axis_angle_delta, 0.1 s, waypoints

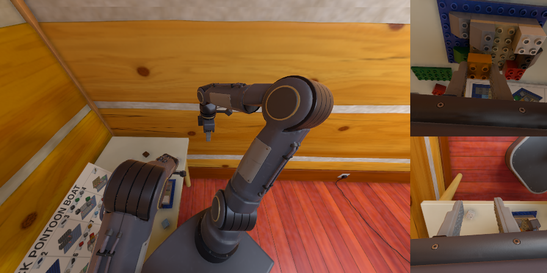R 362 -380 1034, 0 0 -100, -78 63 0, 43. L 416 -88 819, 25 28 -93, -75 67 0, 30. Base. Camera 31 -56 1524, 50 -46 -73, -68 -74 0

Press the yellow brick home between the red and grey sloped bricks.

right position: 0.0 0.0 0.0; rotation: -0.11 -0.08 0.99 0.6
left position: 0.0 -0.1 -0.3; rotation: -0.41 -0.07 -0.91 0.5; gripper: 0.0
base: 0.0 0.0 0.0
